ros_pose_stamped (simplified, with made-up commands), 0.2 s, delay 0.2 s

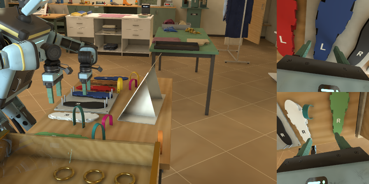R 398 -346 164, 1 1 -100, 0 -100 -1, 76. L 411 74 40, 0 0 -100, 1 -100 0, 76. Base. Camera 902 -1458 636, -11 93 -35, 99 12 2
right_pose: {position: {x: 0.3984, y: -0.3458, z: 0.1638}, orientation: {x: -1.000, y: -0.001, z: -0.004, w: 0.004}}
right_gripper: {position: 0.0764}
left_pose: {position: {x: 0.4109, y: 0.0745, z: 0.0400}, orientation: {x: -1.000, y: -0.004, z: 0.000, w: 0.001}}
left_gripper: {position: 0.0763}
base: {forward: 0.0000, left: 0.0000, turn_left: 0.000}

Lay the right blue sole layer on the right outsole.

right_pose: {position: {x: 0.3983, y: -0.3457, z: 0.1637}, orientation: {x: -1.000, y: -0.001, z: -0.004, w: 0.004}}
left_pose: {position: {x: 0.4185, y: 0.1559, z: 0.0739}, orientation: {x: -1.000, y: -0.014, z: -0.001, w: 0.000}}
base: {forward: 0.0001, left: 0.0000, turn_left: 0.000}
